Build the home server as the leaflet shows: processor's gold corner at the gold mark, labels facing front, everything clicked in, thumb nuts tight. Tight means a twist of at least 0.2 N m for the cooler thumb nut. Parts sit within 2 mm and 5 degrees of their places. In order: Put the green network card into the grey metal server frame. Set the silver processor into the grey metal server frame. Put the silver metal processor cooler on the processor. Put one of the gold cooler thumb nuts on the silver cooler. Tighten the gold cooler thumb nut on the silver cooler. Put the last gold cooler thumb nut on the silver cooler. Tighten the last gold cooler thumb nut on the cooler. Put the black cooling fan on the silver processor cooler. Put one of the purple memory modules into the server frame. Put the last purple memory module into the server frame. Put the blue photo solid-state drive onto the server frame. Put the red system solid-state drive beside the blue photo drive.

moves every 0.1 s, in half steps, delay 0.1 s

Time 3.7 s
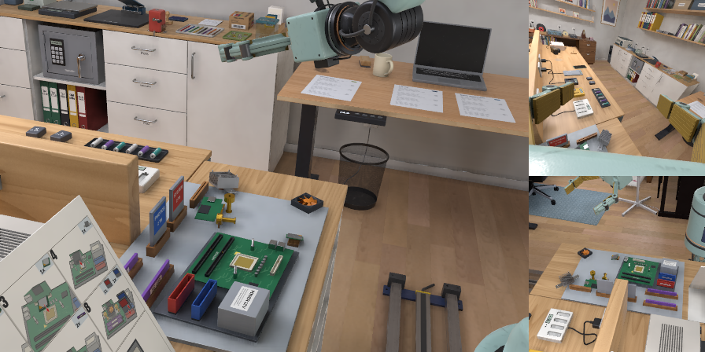C527 R504568541439532572574491567176e570432438

hold
B500505500
B500516500
B500531500
B500544500
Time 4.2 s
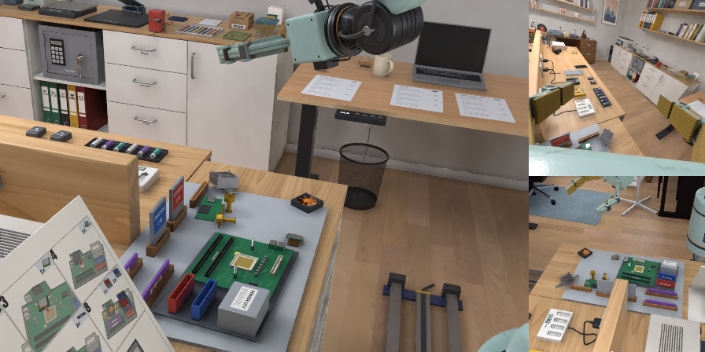C527 R503568536438532572574491567176e569432432

B500552500
B500553500
B500547500
B500535500
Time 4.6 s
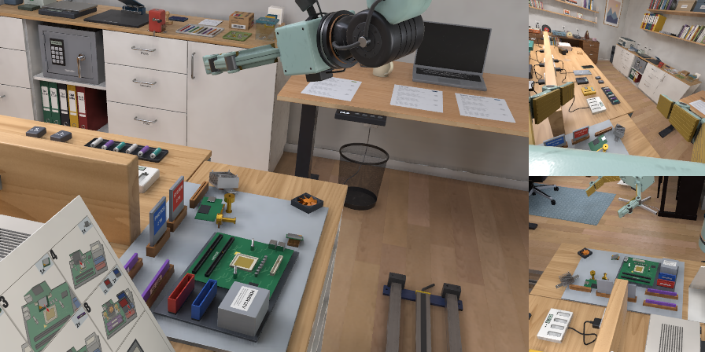C527 R498568514439532572574491567176e564432411

B500519500
hold
hold
hold
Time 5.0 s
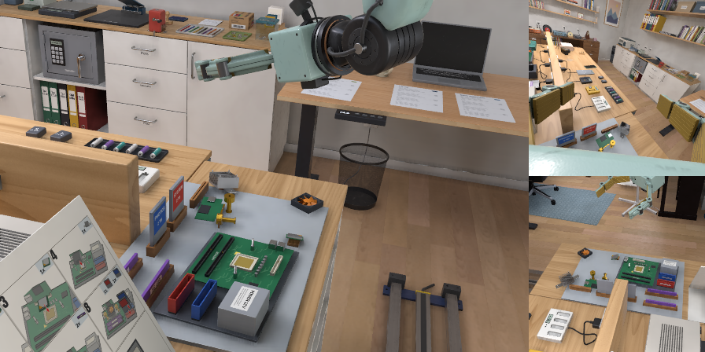C527 R497568510439532572574491567176e562432406

hold
hold
hold
R518532509491488499500
R536566519483476500500
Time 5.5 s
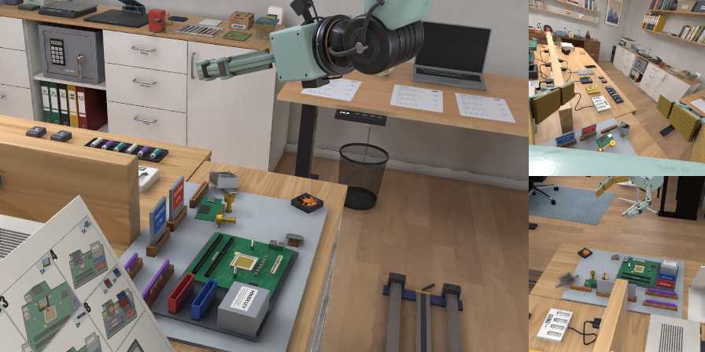C527 R497569510438533572573491567176e564433408

R552586526480470498500
R548584521479468495500
R546580518482468489500
R547578520483468487500
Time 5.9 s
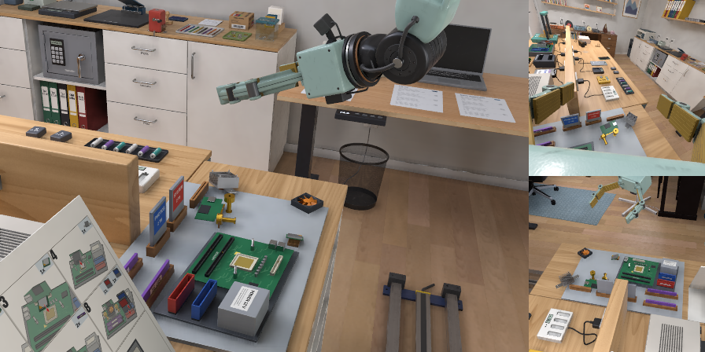C527 R506585515427543553558499581176e576442425

R545578520484468484500
R545574520485468482500
R543572519490468478500
R540570518491470475500
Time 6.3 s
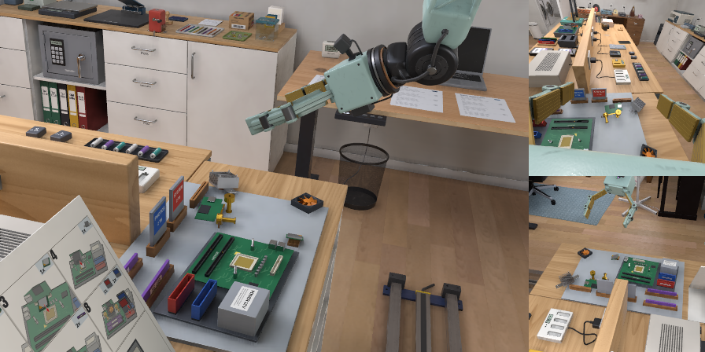C527 R515601519422555530537503593176e584452438

R539568516493472473500
R538566517496472472500
R535564515498472469500
R535562515499474466500
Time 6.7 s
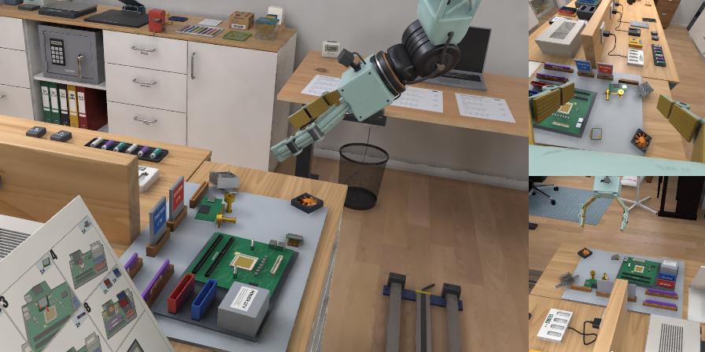C527 R524615523428569511516501599176e586461447

R533560516499476466500
R530554513500478468500
R518534509501486478500
R505512502502496489500
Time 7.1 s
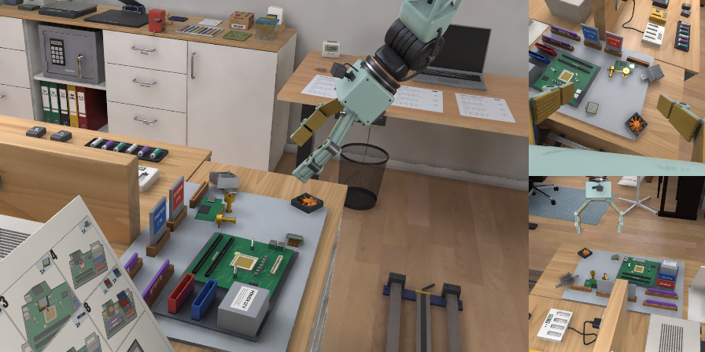C527 R531627526443582498498501600176e583467452

R499500498
hold
hold
hold
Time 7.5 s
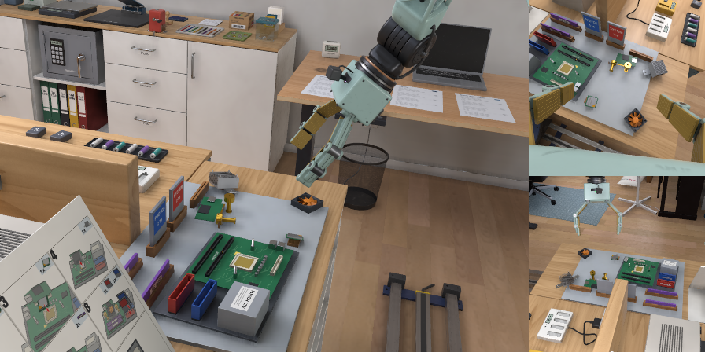C527 R531628526445584499498500600176e582466451

R463510504490496489460
R431522507479492478460
R410530510477492470460
R419526509480494467460
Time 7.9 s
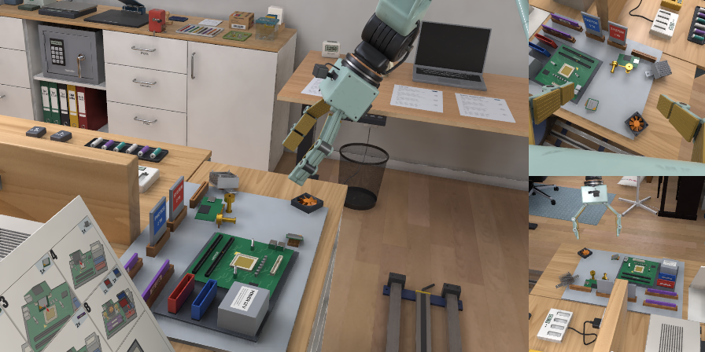C527 R522631527454588489495510599170e569473455

R423522510487498464460
R425526509493500462460
R428520506498500463463
R431520507501502461500
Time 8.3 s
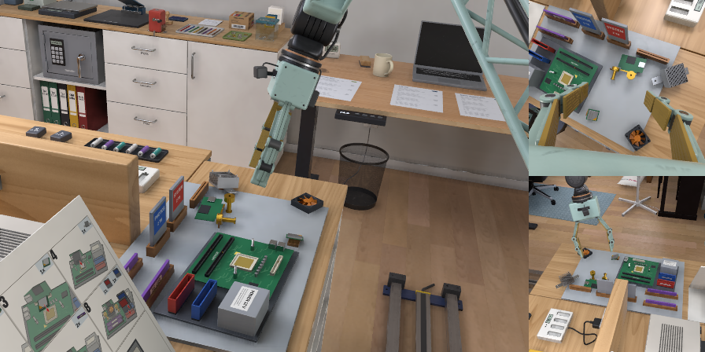C527 R506635529478595479498521598114e549483457

R433522509505504460500
R435520508510506461500
R439520507512506462500
R439520507517506462500
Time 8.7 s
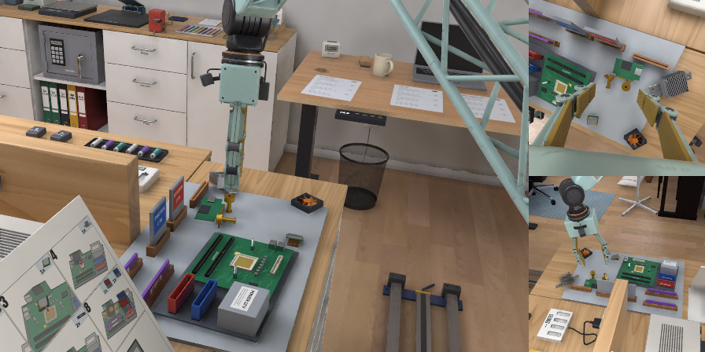C527 R493639531504598482507518598098e528493456

R443522505519506464500
R447524506520506466500
R467540503517504475500
R484552501512502485500
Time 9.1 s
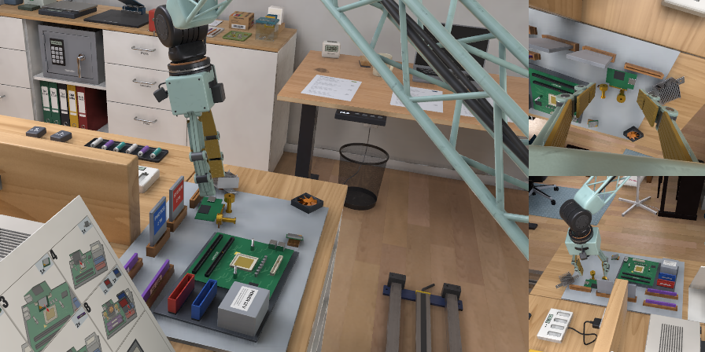C527 R481644532527596492514504599098e511504452

R497540499
hold
hold
hold
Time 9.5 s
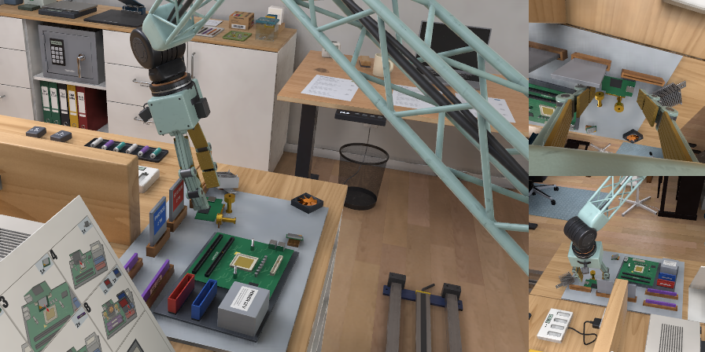C527 R481650532531595495515500599098e508507452

R503520501501502502500
R504538501
R506542500
R504530499
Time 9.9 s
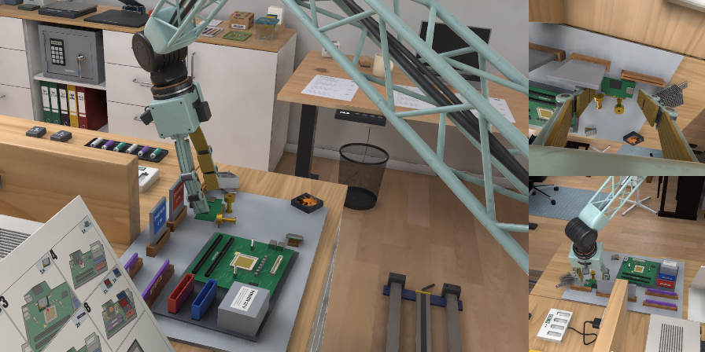C527 R481655532531595495516500599098e508510454

R502516499
R502512499
hold
hold
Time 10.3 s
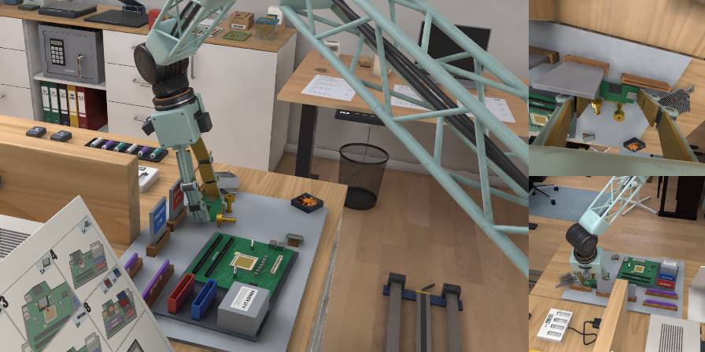C527 R482659532530595495516500599098e508511454

hold
R500500500500500500460
R500500500500500500460
R500500500500500500460
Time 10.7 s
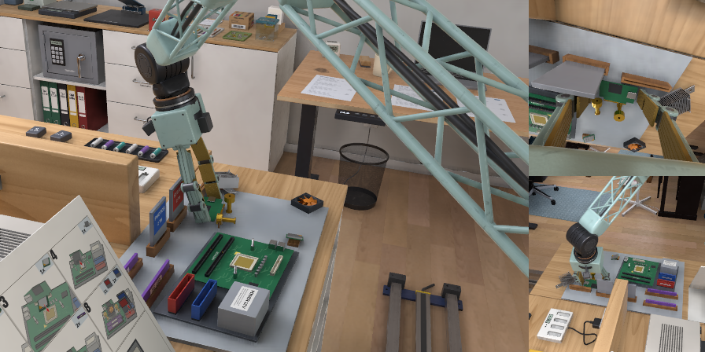C527 R482659532530595495516500599094e508511454

R500500500500500500460
R500502500500500500490
R500502500500500500490
R500502500500500500490
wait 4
R494476502
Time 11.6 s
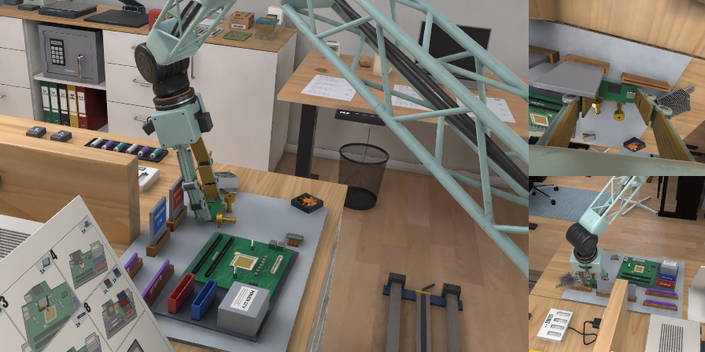C527 R482658532530595495516500599084e508510454

R491452503
R489434500499500503500
R494436496494498506500
R509436484484494516500
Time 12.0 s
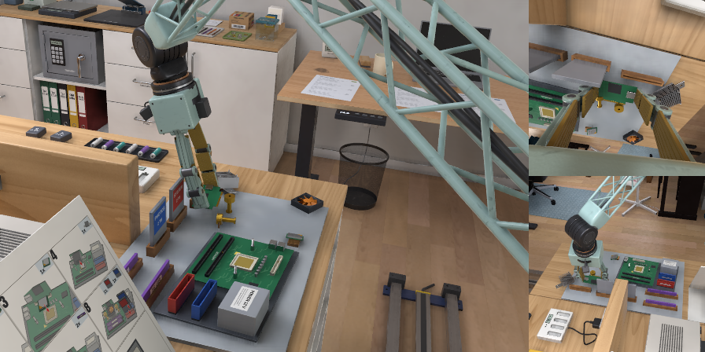C527 R480647532528596495515501599084e510503452

R522440473475490526500
R533446461471488531500
R537452455469490534500
R540456452472490535500
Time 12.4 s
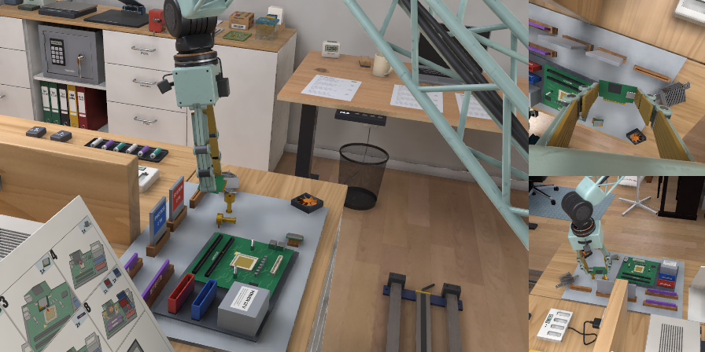C527 R486636524511598481504519598084e523490452

R540456452473490537500
R540456452475492536500
R541456454477494538500
R539456453480494539500
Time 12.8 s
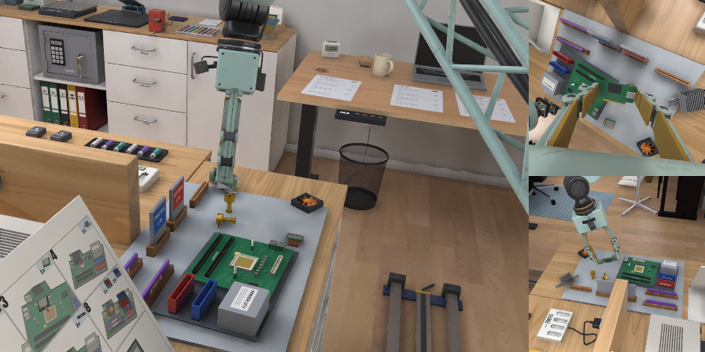C527 R494627514488594467491532594084e540480452

R539456453482496540500
R539458453485498541500
R539458455489498542500
R540460456491500541500
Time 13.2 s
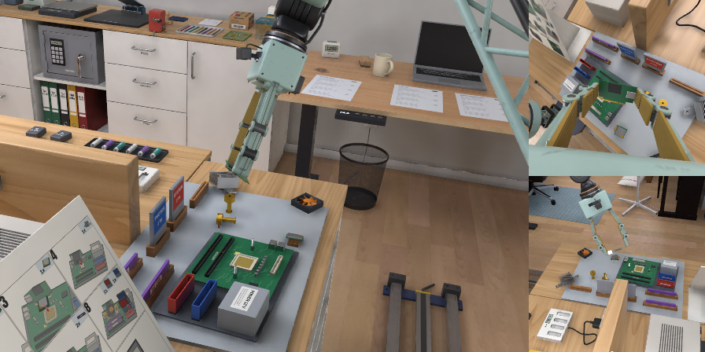C527 R501618504464584460479535591084e556471451

R538462457493502541500
R536470458495504540500
R534478458495506540500
R533488461497510539500
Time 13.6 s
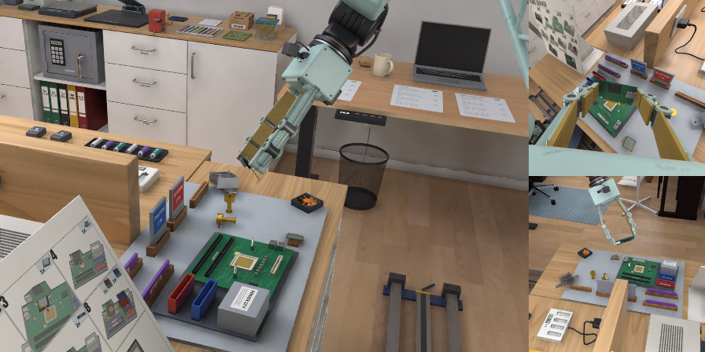C527 R509611495441570460473529592084e571466449

R532498465499512539500
R531508466501514538500
R529520467502516535500
R527530469503518533500
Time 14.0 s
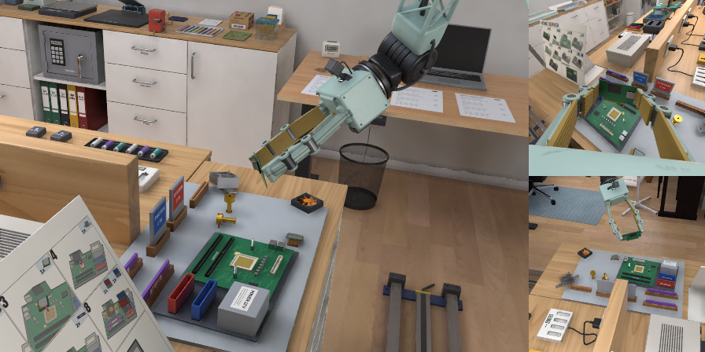C527 R515612488421552469476521595084e584468453

R526540472504522530500
R525554474505526528500
R524568472506528523500
R525578474508530518500
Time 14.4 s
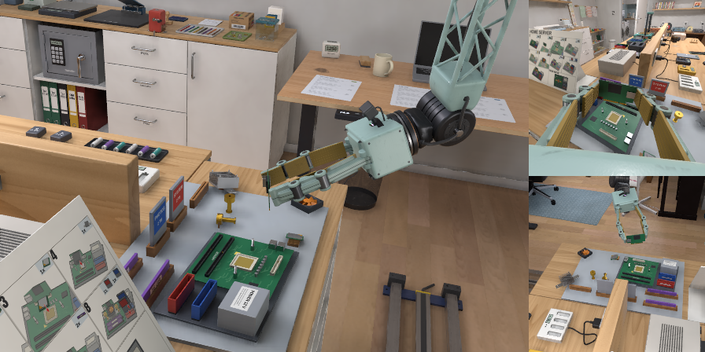C527 R520623482407535487491512599084e596480461

R523584475511530513500
R523588475512532504500
R521586474512530498500
R514572480509520495500
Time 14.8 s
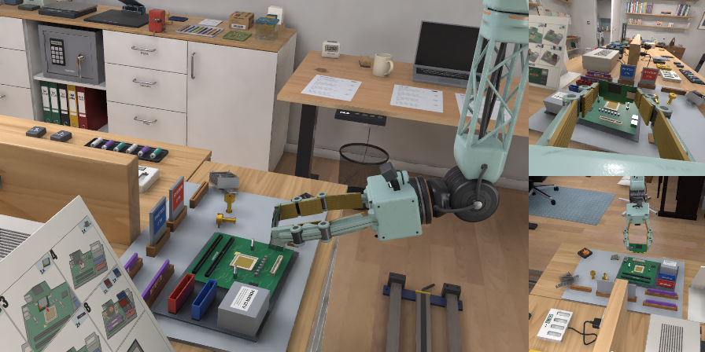C527 R525641477405529512513503599084e605499472

R507556491
R501532497499500496500
hold
R500500500501500497500
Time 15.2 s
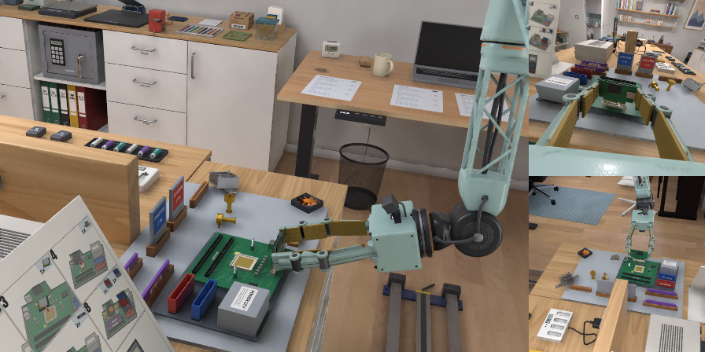C527 R525649476406530516517502598084e606506475

hold
hold
R500502500
R500506500
R500510500
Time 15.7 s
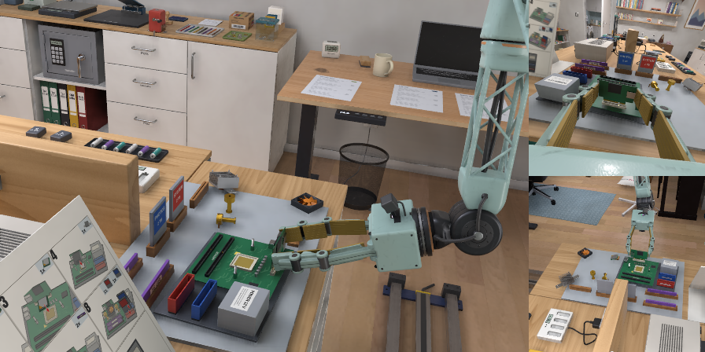C527 R526649476406530516517501599084e606506475

R498512501
R498514501
R498516501
R500518500
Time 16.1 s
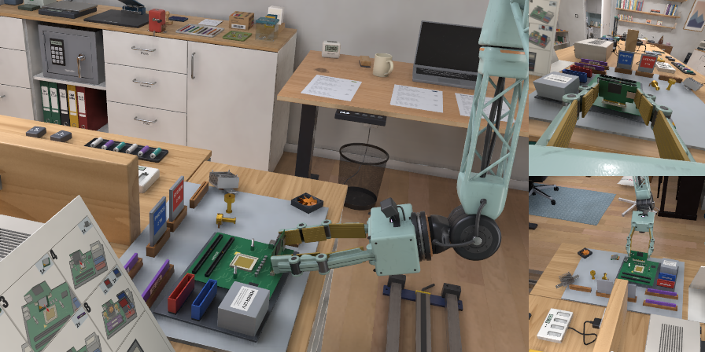C527 R525650476406528516517501598084e607510477

hold
hold
R500508500
R502498499
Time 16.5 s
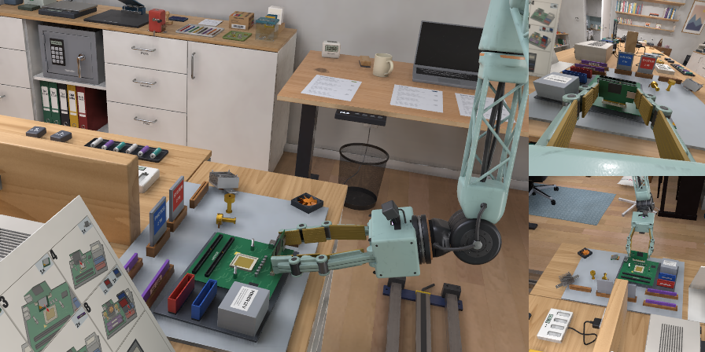C527 R525651476405527516517501598084e607510477

hold
R502498499
hold
hold
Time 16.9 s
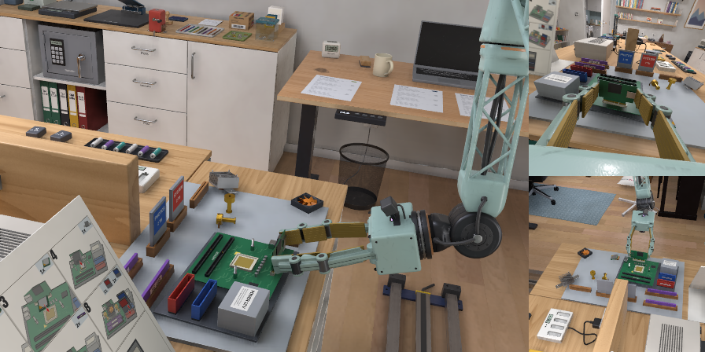C527 R526650476406531516517501598084e607507476

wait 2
R499498503499500503500
R499496503499500504500
R499496503
hold
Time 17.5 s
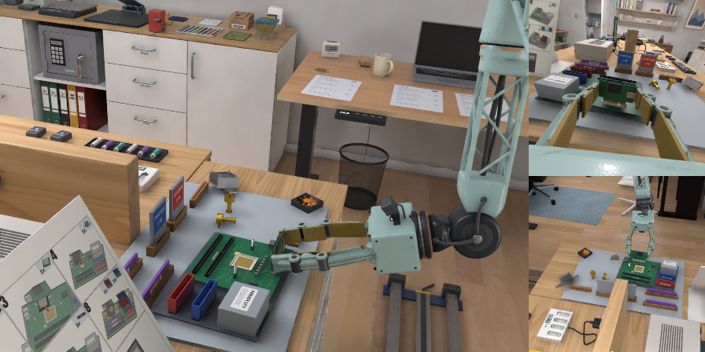C527 R525650476406529516517502599084e607508476

R500500500501500502500
hold
hold
R500506500
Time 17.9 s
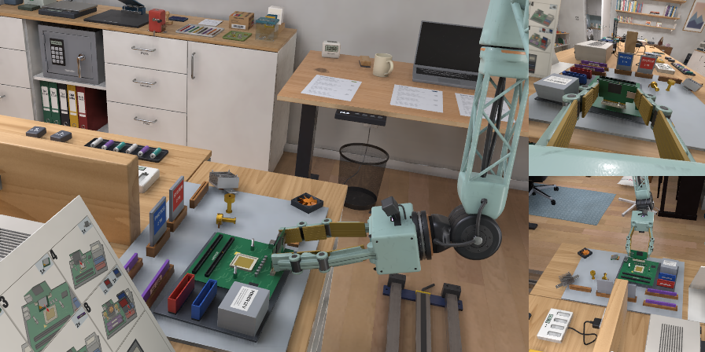C527 R525649476405528516517502599084e607509476

R500512500
hold
hold
hold
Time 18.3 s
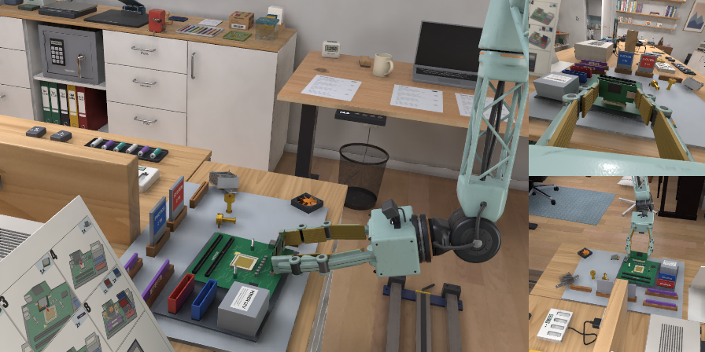C527 R525651476405528516517502599084e607510477

R498508501499500496500
R498514501498500494500
R498514501
hold
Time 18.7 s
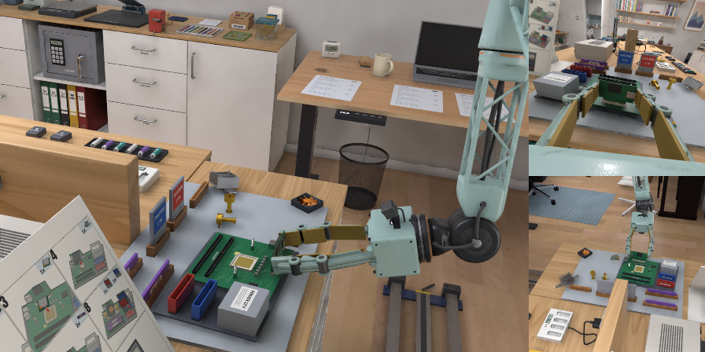C527 R525651476405528516517501599084e607510477

hold
R498504501499500498500
R498498501500500500500
hold
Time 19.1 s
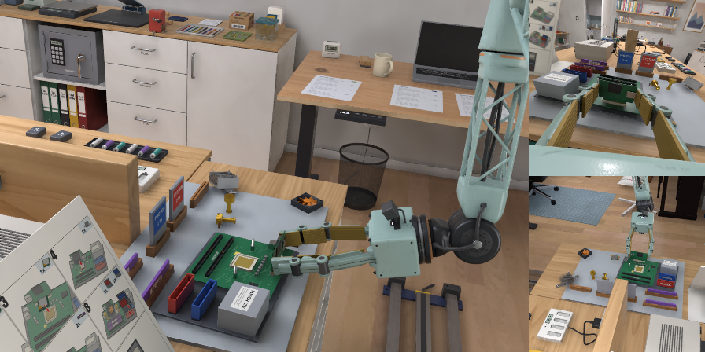C527 R526651476405528516517501599084e607510477

hold
hold
R498498501500500500512
hold
hold
